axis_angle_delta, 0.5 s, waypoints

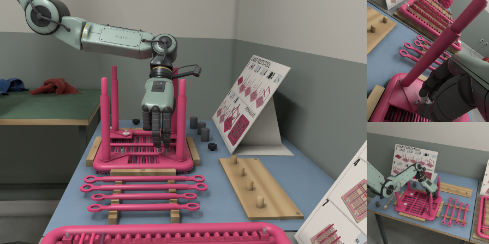R 627 -59 71, 0 0 -100, 7 -100 0, 13, tips 19 39 149, 31 69 150, 9 73 150, -13 50 69. Base. Camera 834 -947 372, -16 95 -27, 98 18 3

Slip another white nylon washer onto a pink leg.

position: 0.9 0.0 -1.7; gripper: 0.0; thumb: 0.1 0.6 -0.1; index: -0.1 -0.3 -0.1; middle: 0.0 -0.3 -0.1; ring: 0.0 0.0 0.1
base: 0.0 0.0 0.0
